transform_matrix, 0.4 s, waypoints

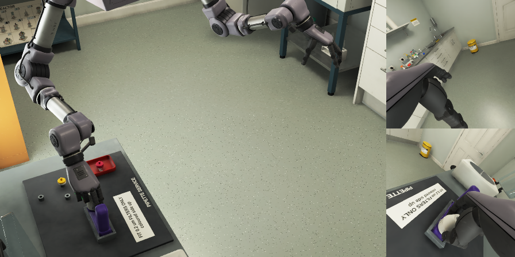R 420 -458 852, -1 1 -100, 100 -9 -1, 32, tips 14 22 124, 22 69 125, 5 69 125, -12 41 58, -27 38 54. L 577 429 1061, 13 -4 -99, -86 -50 -9, 96, tips 15 12 123, 26 -105 124, 5 -106 125, -16 -106 122, -40 -102 103. Base. Camera 1515 -968 1990, -61 52 -60, 66 75 -2
right matrix: 0.095 0.995 -0.006 0.420 0.995 -0.095 0.007 -0.458 0.007 -0.007 -1.000 0.852; gripper: 0.032; thumb: 0.014 0.022 0.124; index: 0.022 0.069 0.125; middle: 0.005 0.069 0.125; ring: -0.012 0.041 0.058; little: -0.027 0.038 0.054
left matrix: 0.492 -0.861 0.128 0.577 -0.866 -0.500 -0.037 0.429 0.096 -0.093 -0.991 1.061; gripper: 0.096; thumb: 0.015 0.012 0.123; index: 0.026 -0.105 0.124; middle: 0.005 -0.106 0.125; ring: -0.016 -0.106 0.122; little: -0.040 -0.102 0.103
base: 0.000 0.000 0.000

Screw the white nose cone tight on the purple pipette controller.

right matrix: 0.823 0.568 0.000 0.421 0.567 -0.823 0.003 -0.458 0.001 -0.003 -1.000 0.852; gripper: 0.018; thumb: 0.020 0.064 0.106; index: 0.020 0.045 0.116; middle: 0.005 0.046 0.115; ring: -0.012 0.042 0.056; little: -0.027 0.039 0.052
left matrix: 0.492 -0.861 0.128 0.577 -0.866 -0.500 -0.036 0.429 0.095 -0.093 -0.991 1.061
